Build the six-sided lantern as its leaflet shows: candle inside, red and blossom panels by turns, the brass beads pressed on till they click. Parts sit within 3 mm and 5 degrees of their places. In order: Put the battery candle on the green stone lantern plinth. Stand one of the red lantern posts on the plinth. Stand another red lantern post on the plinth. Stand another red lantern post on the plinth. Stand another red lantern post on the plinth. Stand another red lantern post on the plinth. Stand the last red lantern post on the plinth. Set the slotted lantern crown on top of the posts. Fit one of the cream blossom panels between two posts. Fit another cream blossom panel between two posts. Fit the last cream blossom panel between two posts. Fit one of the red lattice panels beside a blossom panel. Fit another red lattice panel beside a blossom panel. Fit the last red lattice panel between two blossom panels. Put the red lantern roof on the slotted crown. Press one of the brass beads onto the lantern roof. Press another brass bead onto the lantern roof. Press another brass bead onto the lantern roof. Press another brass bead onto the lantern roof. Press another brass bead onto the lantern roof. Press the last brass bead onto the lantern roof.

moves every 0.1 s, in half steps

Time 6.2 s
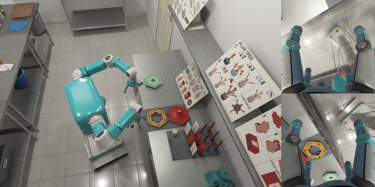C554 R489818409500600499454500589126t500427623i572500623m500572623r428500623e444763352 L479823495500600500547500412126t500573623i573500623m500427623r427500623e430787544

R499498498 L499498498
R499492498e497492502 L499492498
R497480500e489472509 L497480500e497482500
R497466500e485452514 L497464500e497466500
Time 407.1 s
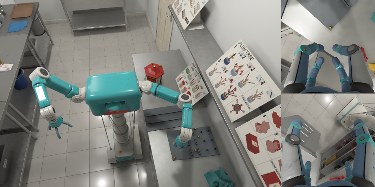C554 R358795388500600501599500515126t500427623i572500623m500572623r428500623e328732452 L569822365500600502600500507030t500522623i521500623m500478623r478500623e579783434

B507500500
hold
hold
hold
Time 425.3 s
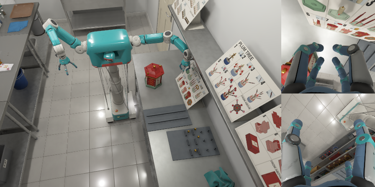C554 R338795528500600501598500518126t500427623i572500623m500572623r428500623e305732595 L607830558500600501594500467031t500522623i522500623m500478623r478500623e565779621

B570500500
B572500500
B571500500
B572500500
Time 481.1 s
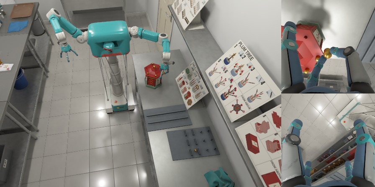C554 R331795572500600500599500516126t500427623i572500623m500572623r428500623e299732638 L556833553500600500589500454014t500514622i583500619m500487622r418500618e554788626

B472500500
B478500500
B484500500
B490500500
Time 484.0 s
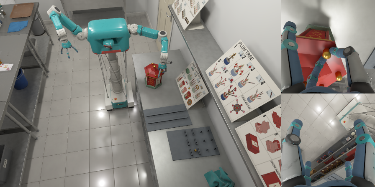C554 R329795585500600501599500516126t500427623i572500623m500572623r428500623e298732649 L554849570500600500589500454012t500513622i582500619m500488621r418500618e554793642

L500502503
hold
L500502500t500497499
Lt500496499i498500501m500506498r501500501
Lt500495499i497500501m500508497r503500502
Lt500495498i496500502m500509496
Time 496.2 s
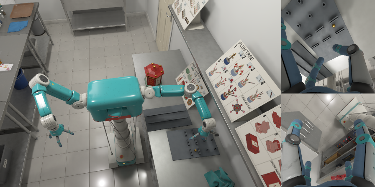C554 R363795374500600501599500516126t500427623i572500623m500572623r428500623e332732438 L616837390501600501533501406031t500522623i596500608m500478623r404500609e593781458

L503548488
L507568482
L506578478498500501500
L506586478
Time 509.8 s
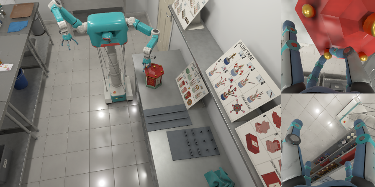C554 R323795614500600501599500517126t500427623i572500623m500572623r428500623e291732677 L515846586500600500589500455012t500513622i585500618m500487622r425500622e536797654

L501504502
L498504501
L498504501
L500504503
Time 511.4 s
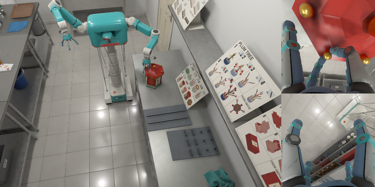C554 R323795614500600501599500517126t500427623i572500623m500572623r428500623e291732677 L515848586500600500589500455015t500514622i585500618m500485622r425500622e536798655

L501476502
L498468501
L498468501
L500478503t500502501i506500496m500499501r490500495
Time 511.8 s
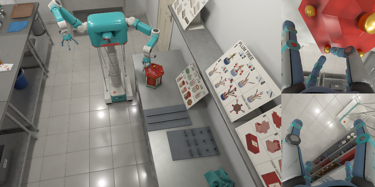C554 R323795614500600501599500517126t500427623i572500623m500572623r428500623e291732677 L515843586500600500589500455017t500515622i585500618m500484622r425500622e536795654

L501490502t500503501i508500494m500498501r488500494
Lt500503501i508500494m500497501r485500491
Li507500494r488500492
Lt500497501i505500495m500503501r489500492
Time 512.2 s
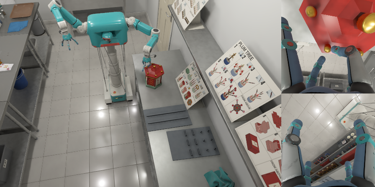C554 R323795614500600501599500517126t500427623i572500623m500572623r428500623e291732677 L515842586500600500589500455022t500518623i593500612m500482623r409500613e536795654

Lm500504500
Lt500496500m500505500
Lt500494500m500506500
Lm500505500
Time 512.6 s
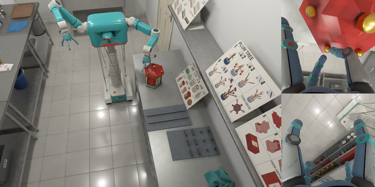C554 R323795614500600501599500517126t500427623i572500623m500572623r428500623e291732677 L515842586500600500589500455011t500512623i592500612m500487624r405500610e536795654

Lt500495500m500505500
Lt500495500m500506500
Lt500495500m500506500
L500502503t500495500m500506500
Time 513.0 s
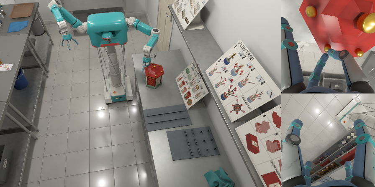C554 R323795614500600501599500517126t500427623i572500623m500572623r428500623e291732677 L515842586500600500589500455000t500506624i592500612m500493624r405500610e536795654

L500506503t500495497m500508495r499500499
L500510500t500481487i502500498m500527479r501500501
L500510500t500475481i498500502m500534469r505500504
L498512501t500482488i493500505m500525481r507500506
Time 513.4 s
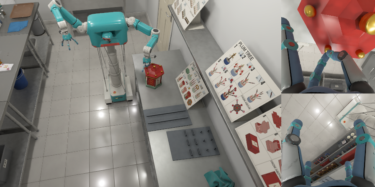C554 R323795614500600501599500517126t500427623i572500623m500572623r428500623e291732677 L515844586500600500589500455000t500503622i591500613m500496622r407500612e536796654

L500518503t500471475i495500504m500538460
L501522502t500464459m500543436r505500504
L503526500i497500502r505500503
L501528502i498500501r503500502
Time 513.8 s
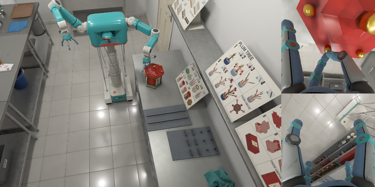C554 R323795614500600501599500517126t500427623i572500623m500572623r428500623e291732677 L514844586500600499589499455000t500503622i586500617m500496622r414500617e536796654

L502530503t500465460
Li498500501r504500502
L504532502i496500502
hold
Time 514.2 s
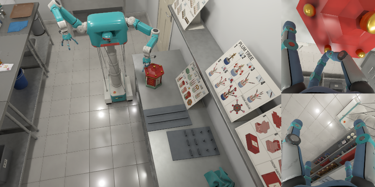C554 R323795614500600500599500517126t500427623i572500623m500572623r428500623e291732677 L514844586500600498589499455000t500503622i583500619m500496622r418500619e536796654

L502534503i496500502r504500502
Li496500502r504500502
Li496500502m500542437r504500502
Li496500502r503500502
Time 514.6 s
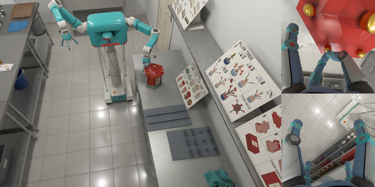C554 R323795614500600500599500517126t500427623i572500623m500572623r428500623e291732677 L514844586500600498589499455000t500503621i578500621m500496621r422500621e536796654

Lr503500501
Li498500501
Lr501500500
Li499500500
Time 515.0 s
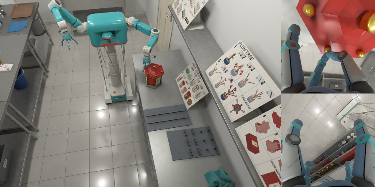C554 R323795614500600500599500517126t500427623i572500623m500572623r428500623e291732677 L514844586500600498589499455000t500503621i576500622m500496621r425500622e536796654

hold
hold
hold
L501494502t500469467i502500499m500540446r498500499
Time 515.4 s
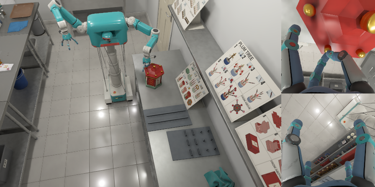C554 R323795614500600500599500517126t500427623i572500623m500572623r428500623e291732677 L514844586500600499589499455000t500502621i575500622m500496622r424500622e536796654

L497456502t500487486i509500495m500525475r490500495
L482424496t500513499i514500492m500497495r485500491
L465416497t500528502i516500490m500472502
L455416497t500526503i514500490r489500492
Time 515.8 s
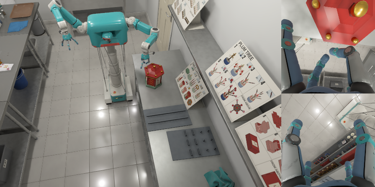C554 R323795614500600501599500517126t500427623i572500623m500572623r428500623e291732677 L509829585500600500589500455018t500519622i589500614m500488620r411500614e534790652

L458422494m500474505r491500493e478454481
L462428494e478448484
L466436496i503500498e478454484
L472448499e481460489
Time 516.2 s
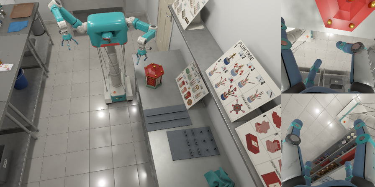C554 R323795614500600501599500517126t500427623i572500623m500572623r428500623e291732677 L501814583500600500589500455049t500532623i596500608m500469623r404500609e529780648

L480462500e486468495
L490482500e492488496
L497492500
hold
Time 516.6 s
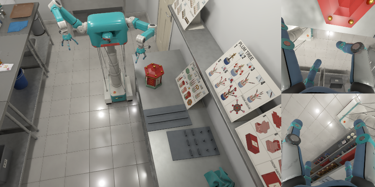C554 R323795613500600501599500517126t500427623i572500623m500572623r428500623e291732677 L499811583500600500589500455050t500532623i597500608m500469623r404500609e527776647

hold
hold
hold
hold
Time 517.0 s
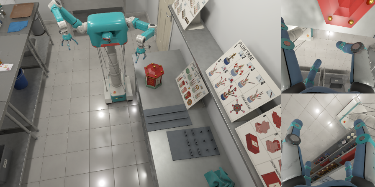C554 R323795614500600501599500517126t500427623i572500623m500572623r428500623e291732677 L499811583500600500589500455050t500532623i597500608m500469623r404500609e527776647

hold
hold
hold
hold
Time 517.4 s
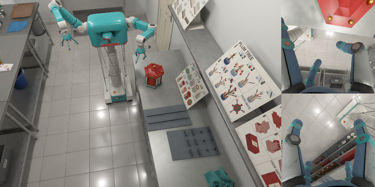C554 R323795614500600501599500517126t500427623i572500623m500572623r428500623e291732677 L499811583500600500589500455050t500532623i597500608m500469623r404500609e527776647

hold
hold
hold
hold
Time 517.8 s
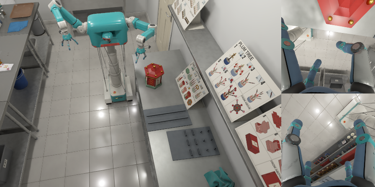C554 R323795614500600501599500517126t500427623i572500623m500572623r428500623e291732677 L499811583500600500589500455050t500532623i597500608m500469623r404500609e527776647

hold
hold
hold
hold
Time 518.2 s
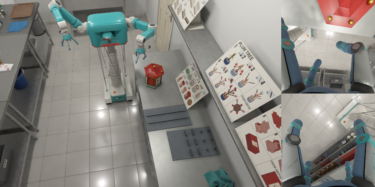C554 R323795614500600501599500517126t500427623i572500623m500572623r428500623e291732677 L499811583500600500589500455050t500532623i597500608m500469623r404500609e527776647

done
